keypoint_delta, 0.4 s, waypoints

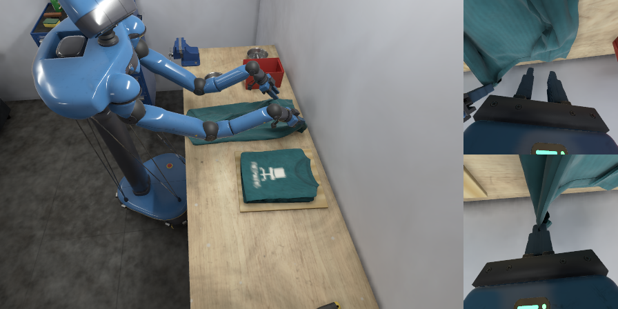R 393 994 937, 76 58 29, -35 0 94, 2. L 277 989 1130, 67 75 -3, 21 -15 97, 30. Base. Camera 1991, 2 81 58, 100 -3 0

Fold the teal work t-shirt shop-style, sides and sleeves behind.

R500500500499500504502500496 L549536515497501507515488504 B500500500
